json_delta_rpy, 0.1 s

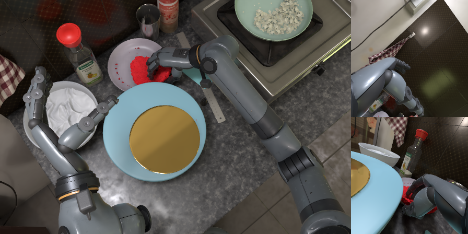R 660 -261 33, 9 39 -92, 84 47 28, 27, tips 17 25 124, 25 69 125, 6 68 124, -15 69 121. L 558 -36 467, 53 -85 -1, -85 -53 -5, 96, tips 17 13 122, 29 -106 124, 6 -107 125, -18 -107 121. Camera 297 -28 977, 24 -20 -95, -62 -79 1

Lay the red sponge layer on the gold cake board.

{"right": {"position": {"x": -0.7, "y": -1.3, "z": 4.1}, "rotation": {"roll": 1.3, "pitch": -1.6, "yaw": 0.0}, "grip": 0.32, "thumb": {"thumb_x": -0.1, "thumb_y": -3.5, "thumb_z": 0.1}, "index": {"index_x": -0.1, "index_y": 3.2, "index_z": 0.0}, "middle": {"middle_x": 0.0, "middle_y": 3.1, "middle_z": 1.0}, "ring": {"ring_x": -0.3, "ring_y": 3.1, "ring_z": 0.1}}}
